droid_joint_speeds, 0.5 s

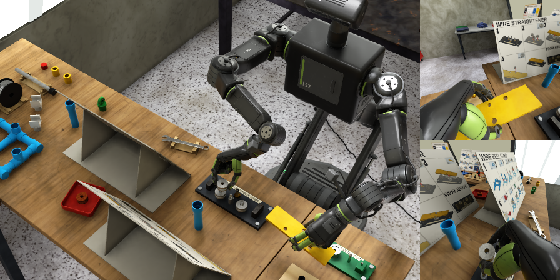R joints 101 4 -99 77 -122 104 -22, 604 -25 94, 54 12 -83, 20 -98 0, 18, tips 16 23 124, 15 68 125, 6 45 63, -10 42 56, -22 42 51. L joints 66 36 -22 70 66 -84 23, 635 275 132, 0 -54 -84, -100 0 0, 51, tips 15 -15 124, 24 -80 126, 6 -81 126, -10 -43 56, -22 -41 51. Torso joints 316. Base. Camera 1489 669 1497, -52 -44 -73, -63 78 -2

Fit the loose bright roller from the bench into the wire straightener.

[0.05, -0.09, -0.12, 0.22, 0.15, 0.04, 0.33, 0.97, 0.000, 0.000, 0.000, 0.000, 0.000, 0.000, 0.000, 0.000, 0.000, 0.000, 0.000, 0.000, 0.000, 0.000, 0.000, 0.00, 0.00, 0.00, 0.00, 0.00, 0.00, 0.00, 0.62, 0.000, 0.000, 0.000, 0.000, 0.000, 0.000, 0.000, 0.000, 0.000, 0.000, 0.000, 0.000, 0.000, 0.000, 0.000, 0.000, 0.000, 0.000, 0.000]
